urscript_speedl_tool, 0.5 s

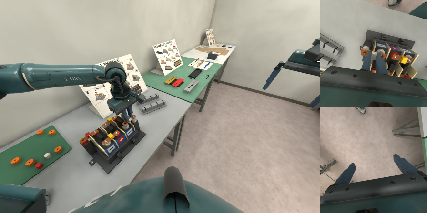R 427 200 296, 1 100 -1, -63 1 78, 110. L -143 357 333, 1 100 0, -59 1 -81, 15. Base. Camera 497, 0 66 75, 100 0 0

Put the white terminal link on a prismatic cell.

speedl(in_tool([0.000, 0.000, 0.000, 0.00, 0.00, 0.00]), a=5) # right
rq_move(0) # right
speedl(in_tool([-0.006, 0.000, 0.032, 0.00, 0.00, 0.00]), a=5) # left
rq_move(255) # left
set_base([0.000, 0.000, 0.000])
